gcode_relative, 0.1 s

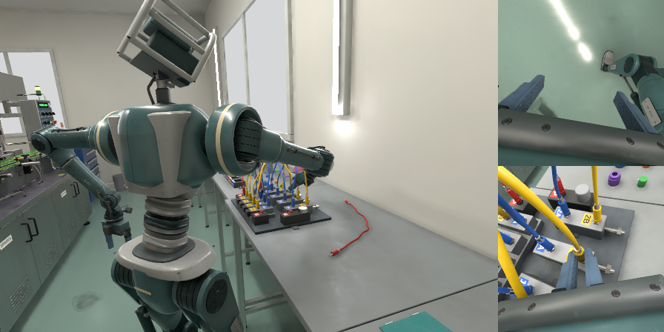R 643 -140 932, 19 71 -68, 97 -26 0, 12. L 88 404 791, 0 -2 -100, 0 -100 2, 110. Base. Camera -528 -558 1332, 85 47 -22, 47 -88 -6

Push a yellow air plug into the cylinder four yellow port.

T1 G91 G1 X0.1 Y0.1 Z-5.1 A0.0 B0.0 C0.0 S0.2
